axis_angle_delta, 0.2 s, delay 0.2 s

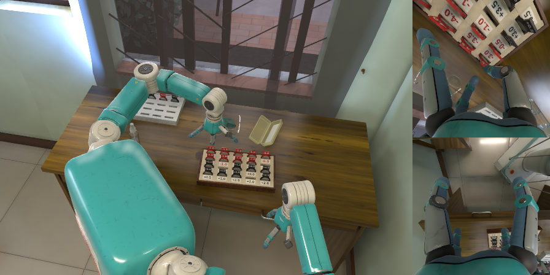R 397 -278 181, 0 0 -100, 0 100 0, 126, tips 0 -73 123, 72 0 123, 0 72 123, -72 0 123. L 456 209 103, 0 0 -100, -63 -78 0, 17, tips 0 15 123, 91 0 113, 0 -15 123, -93 0 111. Base. Camera -80 -592 1197, 35 56 -75, 85 -53 0

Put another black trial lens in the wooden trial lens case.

right position: 0.0 0.0 0.0; index: 0.0 0.0 0.0
left position: -1.9 10.2 0.7; rotation: 0.24 0.38 -0.89 1.0; gripper: 1.7; thumb: 0.0 0.0 0.0; index: 0.4 0.0 -0.4; middle: 0.0 0.0 0.0; ring: -0.2 0.0 -0.2
base: 0.0 0.0 0.0
